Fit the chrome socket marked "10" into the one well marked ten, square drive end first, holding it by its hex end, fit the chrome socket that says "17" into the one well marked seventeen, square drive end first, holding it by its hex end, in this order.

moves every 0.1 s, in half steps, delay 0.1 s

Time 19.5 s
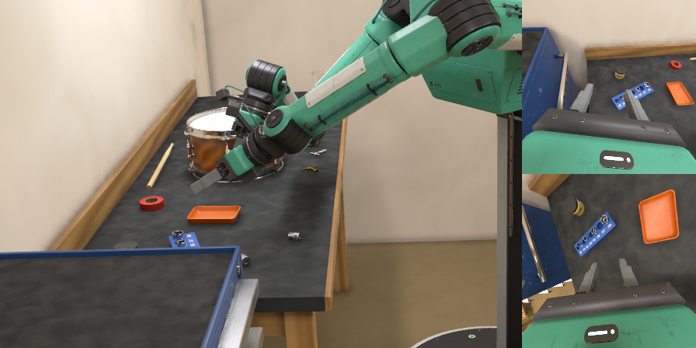C518 R472652715463589472521537590039e515650807 L459636652419552525535509593060e582559621

R500532442489522469500e474472464
R501532444489520467500e484480459
R501532446489518467500e499496452
R503532447489518467500
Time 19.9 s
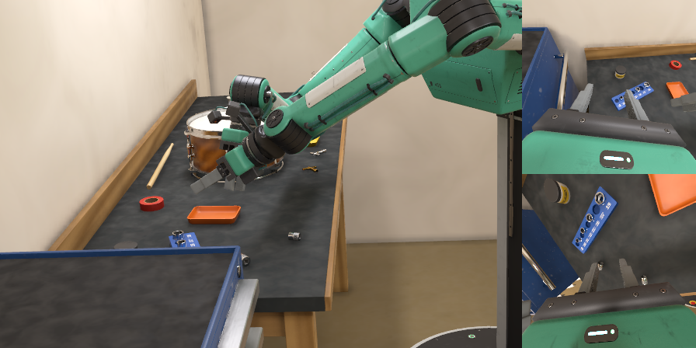C518 R472659702479593470544536582039e511645799 L459636652419552525535509593060e582559621

R503532449489518465500
R504532453489516465500
R502534458489516467500
R500534462489516467500
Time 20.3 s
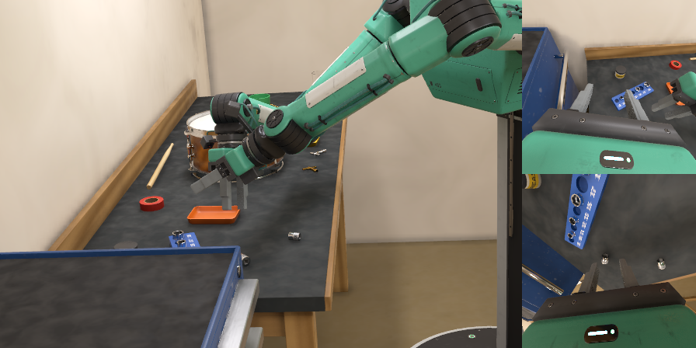C518 R472666692499593464562528573039e513646788 L459636652419552525535509593060e582559621

R501532464489514465500
R503532466489514465500
R503532472489512465500
R502532478489512465500
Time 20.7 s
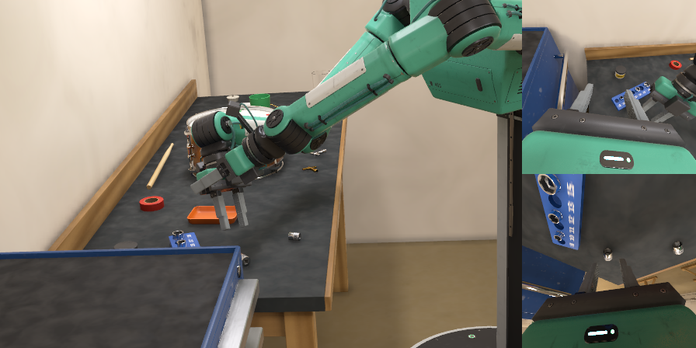C518 R472674683518588456575516564039e516647780 L459636652419552525535509593060e582559621

R500530482489512465500
R501524488491508471500
R504512496
hold
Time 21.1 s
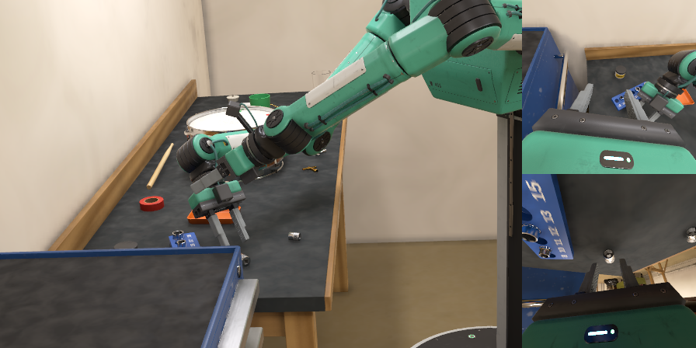C518 R472680679536578448582501557039e517646774 L459636652419552525535509593060e582559621

hold
hold
R500498500
hold
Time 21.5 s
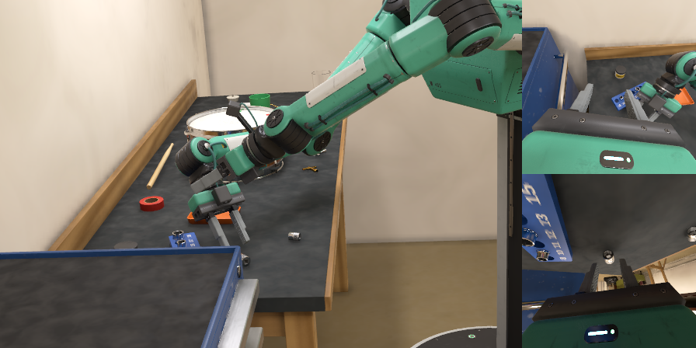C518 R472681679536577448582500557039e517646774 L459636652419552525535509593060e582559621

L502500504
L502500504
hold
hold
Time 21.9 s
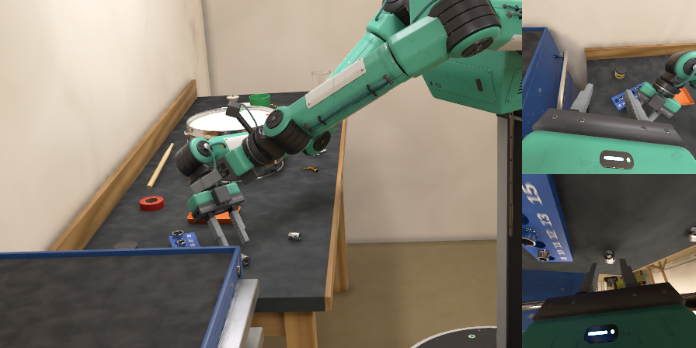C518 R472681679536577448582500557039e517646774 L459636652419552525535509593060e582560621

R506512497498502500500
R509526493
R511530493
R510522495
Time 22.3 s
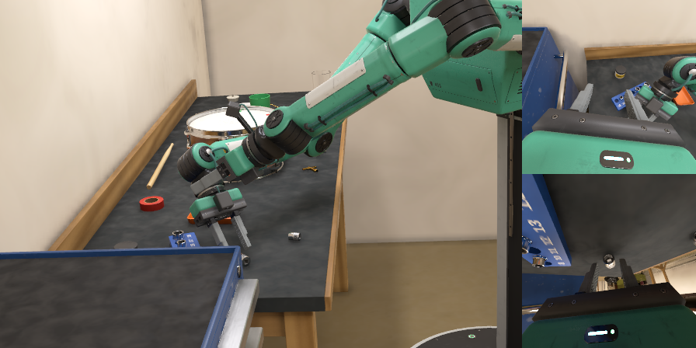C518 R473685678536577447583500556039e518647774 L459636652419552525535509593060e582560621

R506516497
R504510500
R502504500
R502502502
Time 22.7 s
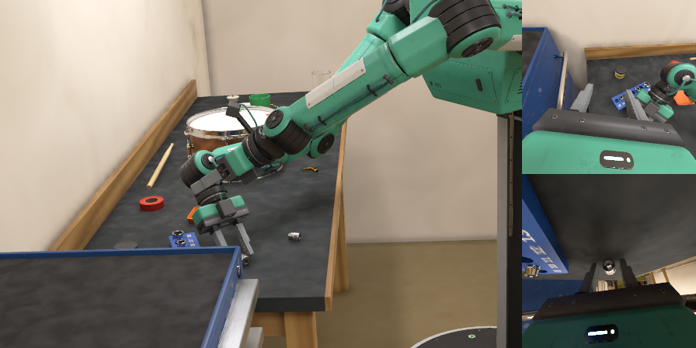C518 R474688677536577447583500556039e519648773 L459636652419552525535509593060e582560621

hold
R500498502500502500480
hold
R502498502500500500500
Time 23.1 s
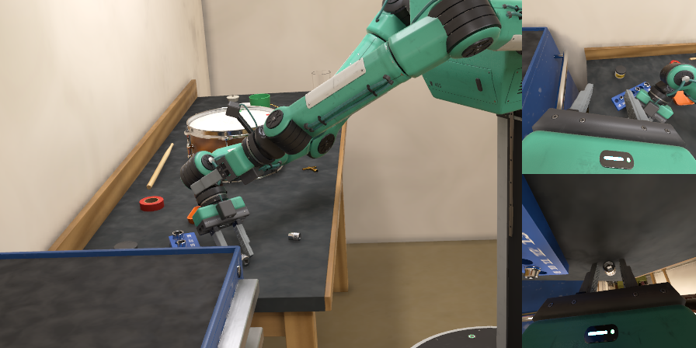C518 R474688677536577447583500556038e519648773 L459636652419552525535509593060e582560621

R502498502500500500495
R502496502
R502484502
R502468502
R502448502
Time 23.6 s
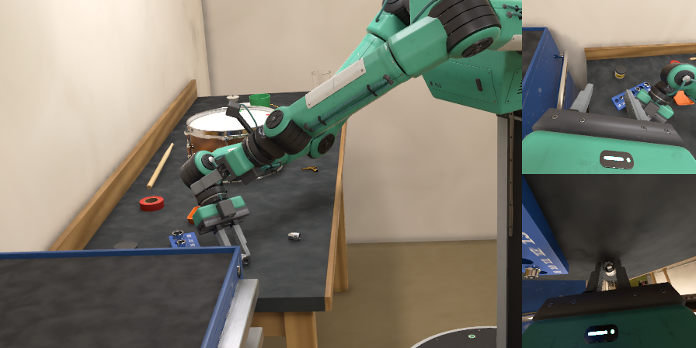C518 R474688677536577447583500556022e519648773 L459636652419552525535509593060e582560621

R502438502e491488491
R502452500
hold
L502500502
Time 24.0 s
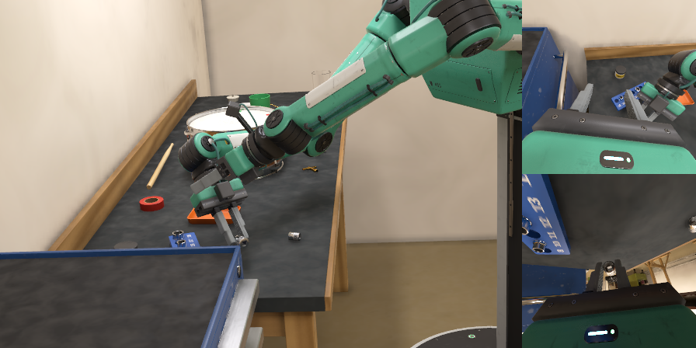C518 R474677677535577446583500556022e518647773 L459636652419552525535509593060e582560621

hold
hold
hold
R502496504
hold
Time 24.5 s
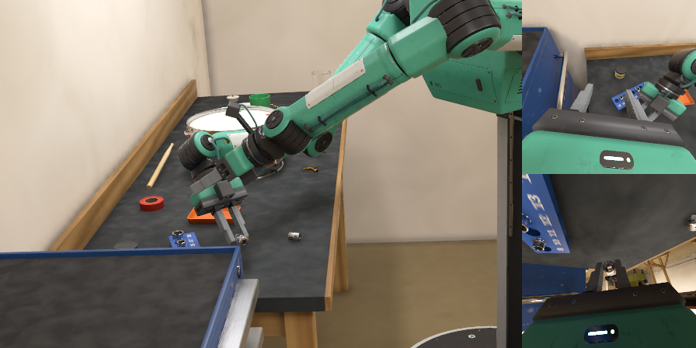C518 R474677677536577447583500556022e518647773 L459636652419552525535509593060e582560621

hold
hold
R500492502498494516500
R498488504497490530500
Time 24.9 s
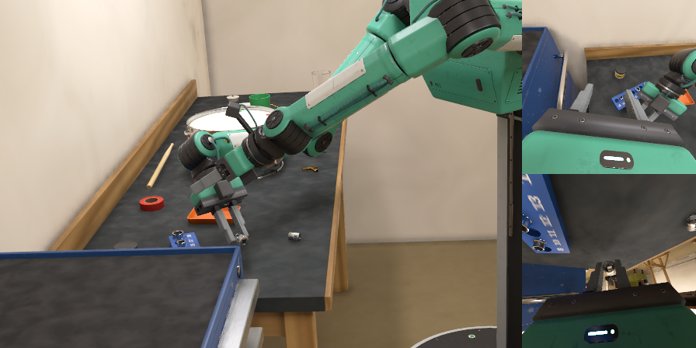C518 R474677677535577447583501556022e518647773 L459636652419552525535509593060e582560621

R495486507498488538500
R493488509500486538500
R491490509499484536500
R491490509499484536500
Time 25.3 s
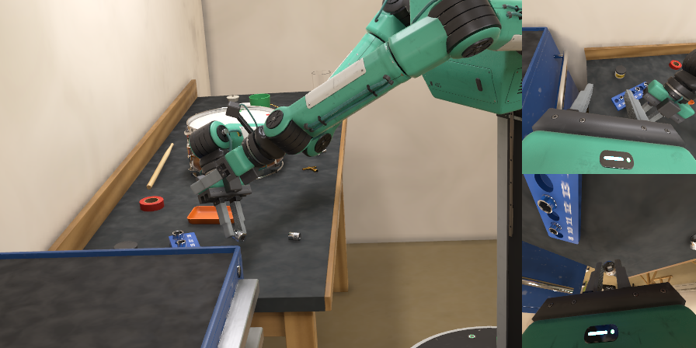C518 R472675679518584448574523564022e518648778 L459636652419552525535509593060e582560621

R489490509499484536500
R489490511499482536500
R487492513501480534500
R487492511501480534500
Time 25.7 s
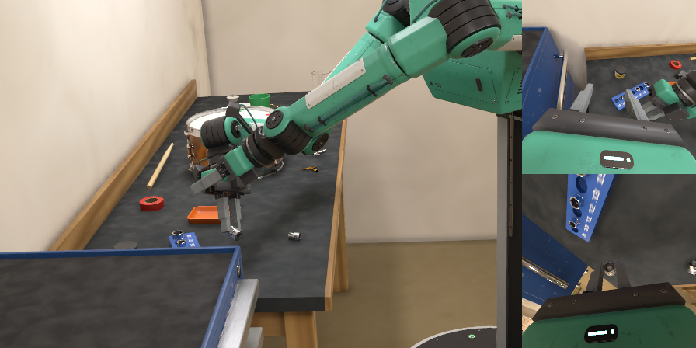C518 R470673680503586450557540572022e516649784 L459636652419552525535509593060e582560621

R483490512501480534500
R483492514503478534500
R481494514503476532500
R483494514503476532500
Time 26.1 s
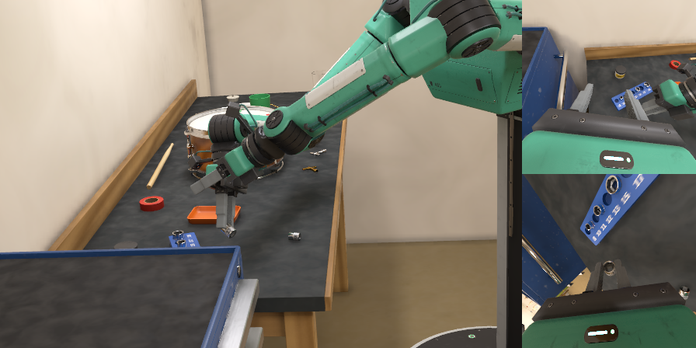C518 R466672683489586451533550580022e514648789 L459636652419552525535509593060e582560621

R483496516505476532500
R481496516505474530500
R481496516505474528500
R479496516505472528500
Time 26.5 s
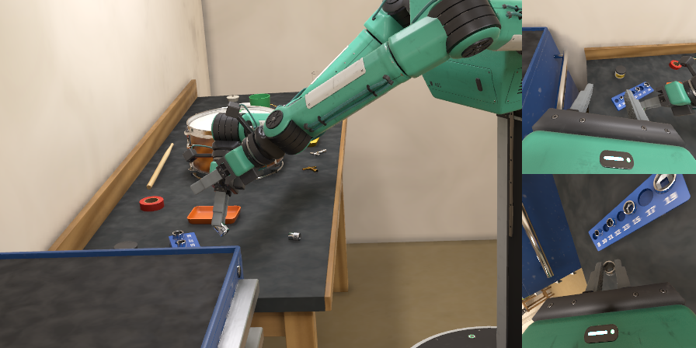C518 R462672686479584451507552585022e512646794 L459636652419552525535509593060e582560621

R481496516507472527500
R479496516506470525500
R479496516506470525500
R479496516506468524500
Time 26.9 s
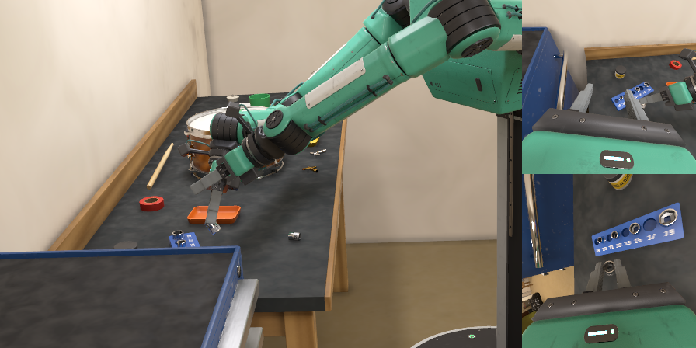C518 R458672688474583450482547586022e510643799 L459636652419552525535509593060e582560621

R481498516506468524500
R481498516506466522500
R481498516506466520500
R481496516506466518500
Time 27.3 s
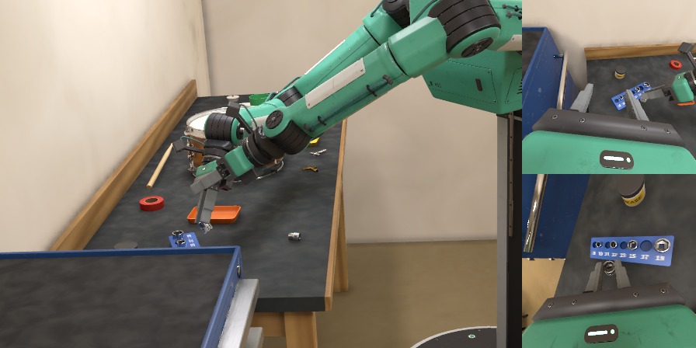C518 R454672692473580447455538581022e507640804 L459636652419552525535509593060e582560621

R479498516504466518500
R481500514504464518500
R483500514502462516500
R483498514502462516500
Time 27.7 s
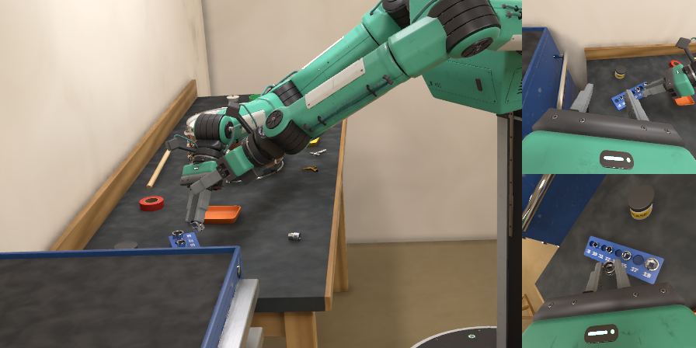C518 R449672695476579444432528568022e505636808 L459636652419552525535509593060e582560621

R483500514501464514500
R485502513499464514500
R485502513497462514500
R487502511497462512500
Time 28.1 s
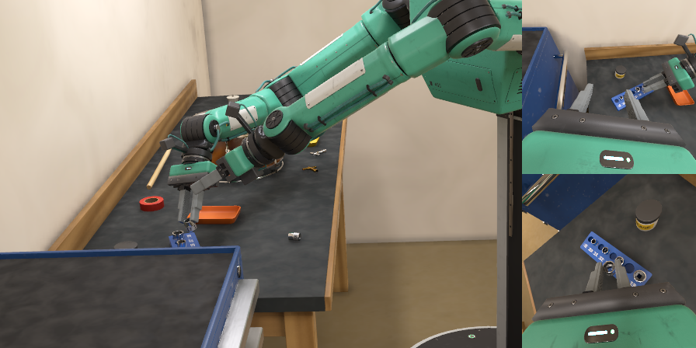C518 R445673698485577438412518544022e503634810 L459636652419552525535509593060e582560621

R489502509495462513500
R489502509493462513500
R491504509491462511500
R491504509491462509500
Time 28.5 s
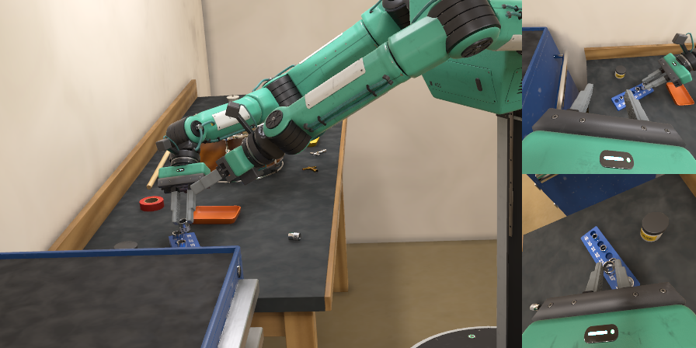C518 R442674700496573432402511517022e502632810 L459636652419552525535509593060e582560621

R493506509489462511500
R495504507487462511500
R498506504485464510500
R496506504485468508500
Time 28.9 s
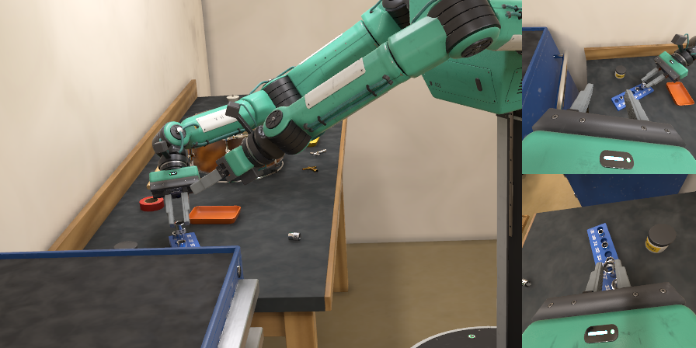C518 R440675701511568427401504489022e502633806 L459636652419552525535510593060e582560621

R500504502490480505500
R502498500496492504500
R504496500500498502500
hold
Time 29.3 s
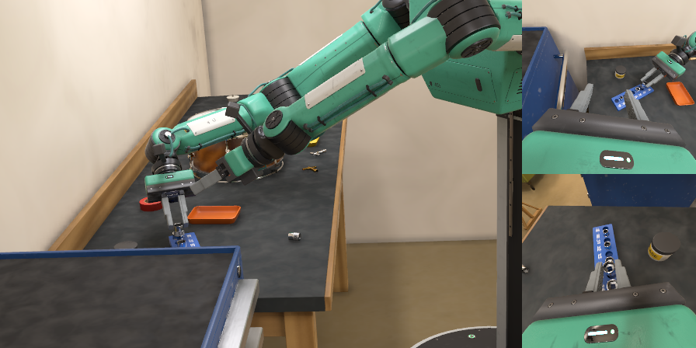C518 R439676702518564425403500477022e502632802 L459636652419552525535509593060e582560621

hold
hold
R502502502
R502506502
R502510502
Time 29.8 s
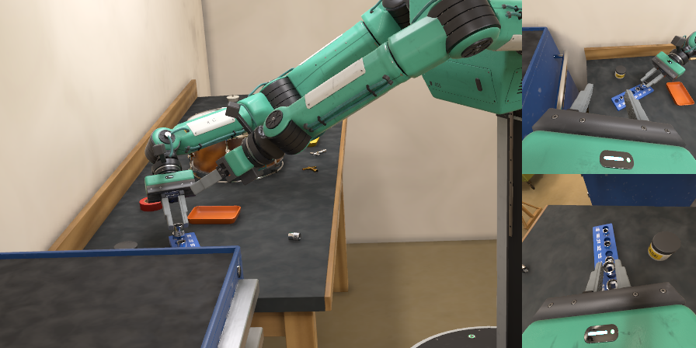C518 R439677702518564425403500477022e502632801 L459636652419552525535509593060e582560621

R502508502
R502508502
R502508500
R504508500
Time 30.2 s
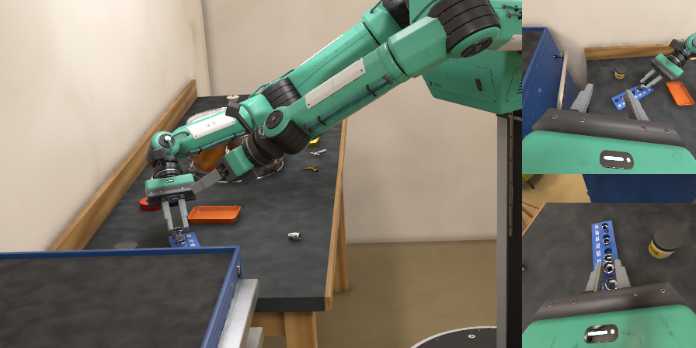C518 R439679702518564425403500477022e502633801 L459636652419552525535509593060e582560621

R504508502
R502508502
R502506500
R502506500
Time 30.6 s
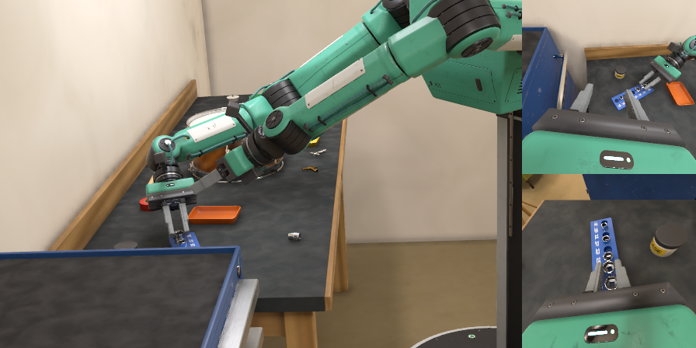C518 R439682702518564425403500477022e502634800 L459636652419552525535509593060e582560621

R502508502
R504508502
R504508500
hold
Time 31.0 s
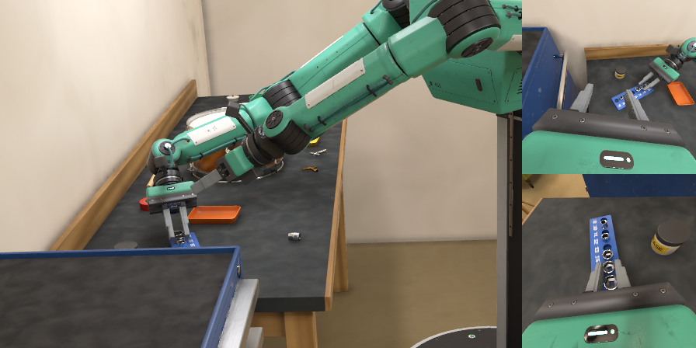C518 R439684702518564425403500477022e503634799 L459636652419552525535509593060e582560621

R504496500
hold
R502496502
hold
hold
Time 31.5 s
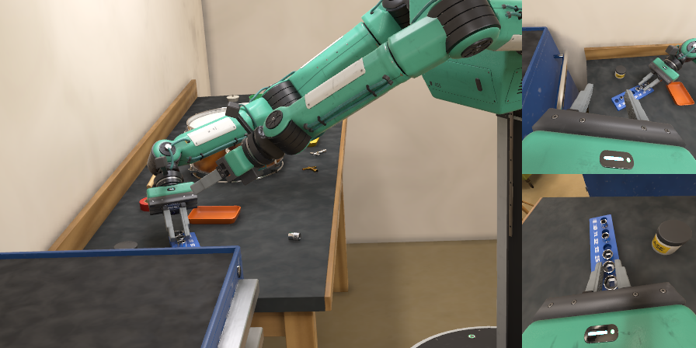C518 R439684702518564425403500477022e503634799 L459636652419552525535509593060e582560621

hold
R502498500500500500510
R502498500500500498506
hold
R504484500
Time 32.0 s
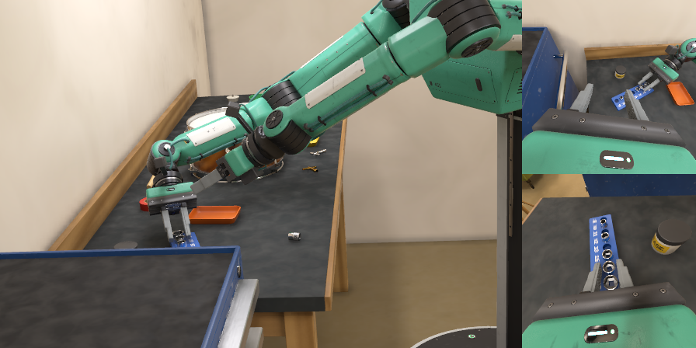C518 R439684702518564425403501477028e503634799 L459636652419552525535509593060e582560621

R504462500
R504440504502502504500
R511428509505506508531
R526422518507510509500
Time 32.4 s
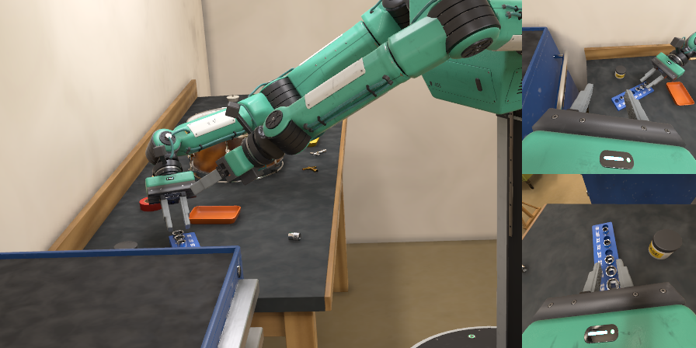C518 R439676702517565426402500478029e502633802 L459636652419552525535509593060e582560621

R541424528507512511500
R554434537507512511500
R560450540507512511500
R547468530505508510500
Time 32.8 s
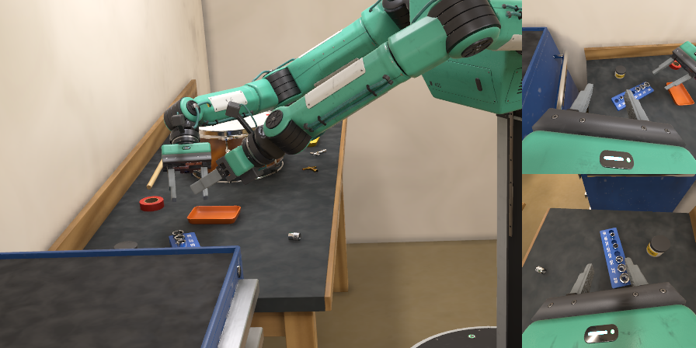C518 R448661708505570428401493487059e502630819 L459636652419552525535509593060e582560621

R523486512
hold
R502500498
hold
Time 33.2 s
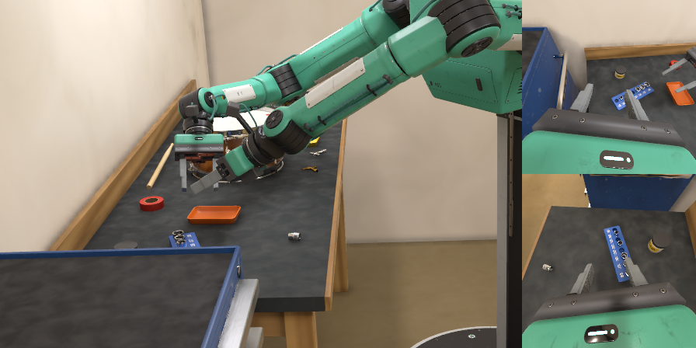C518 R452659711501571429401490489059e503628827 L459636652419552525535509593060e582560621

hold
hold
hold
R502498500
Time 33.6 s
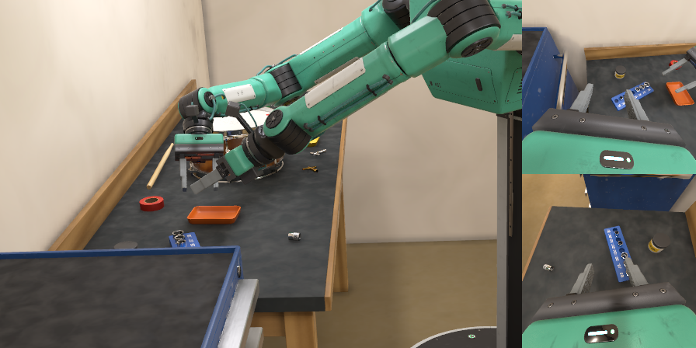C518 R453659711501571429401490489059e503628827 L459636652419552525535510593060e582560621

hold
hold
hold
hold
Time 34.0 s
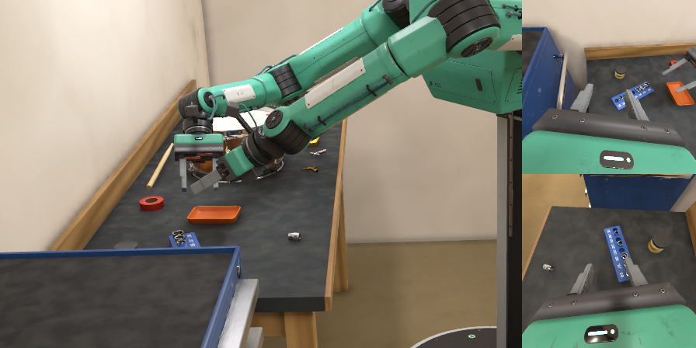C518 R453659711501571429401490489059e503628827 L459636652419552525535509593060e582560621

hold
hold
hold
hold
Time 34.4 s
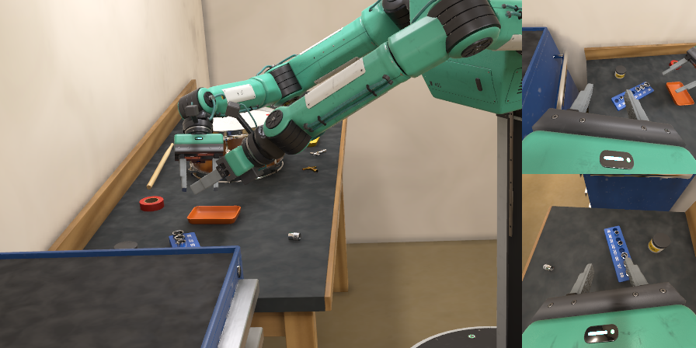C518 R453659711501571429401490489059e503628827 L459636652419552525535510593060e582560621

done
